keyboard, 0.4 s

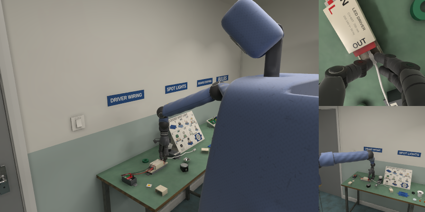R 22 735 1464, -1 99 -11, -31 10 95, 5, tips 0 -8 176, 15 13 179, -15 26 178. Base. Camera 1584, 0 22 98, 100 2 0

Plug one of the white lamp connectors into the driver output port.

> d4 r1 w4 x5
